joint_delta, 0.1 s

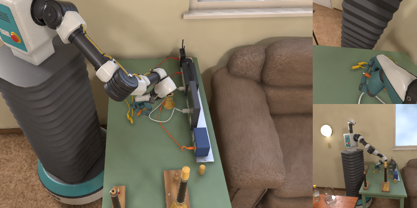R joints -30 60 92 97 -79 -98, 125 -434 803, -27 -1 -96, -3 100 0, 10, tips 17 29 106, 18 65 108, 6 43 74, -10 40 66, -21 40 59. Torso joints 449. Base. Camera -616 -933 1922, 57 31 -76, 50 -87 1

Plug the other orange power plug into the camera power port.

R500500498501501497501t500500501i500500500m499500500r500500500l500500499 B509507540
